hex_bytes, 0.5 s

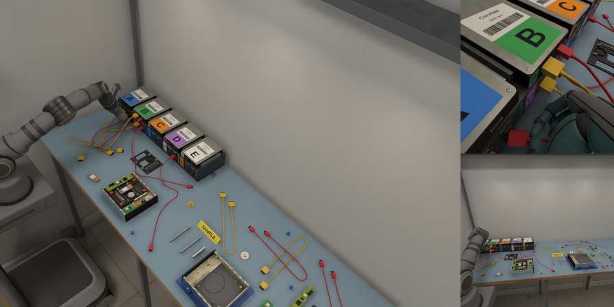R -386 1170 1320, -3 83 56, 68 43 -60, 0, tips 11 30 90, 17 39 91, 6 37 53. Base. Camera 1203, 7 72 70, 99 -10 0

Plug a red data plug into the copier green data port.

7D18037F0800800800FFF7FC7D981A7FA82881D800800800800800800
